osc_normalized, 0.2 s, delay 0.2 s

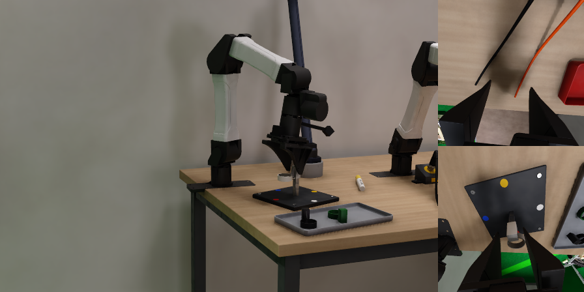R 271 -149 87, 4 -17 -98, 94 35 -2, 46. L 397 294 115, -4 -1 -100, 4 100 -2, 75. Camera 2024 -848 509, -95 26 -19, 26 96 0

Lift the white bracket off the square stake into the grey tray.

[0.013, 0.007, -0.003, 0.007, -0.014, 0.000, -0.23, 0.000, 0.000, 0.000, 0.000, 0.000, 0.000, -1.00]
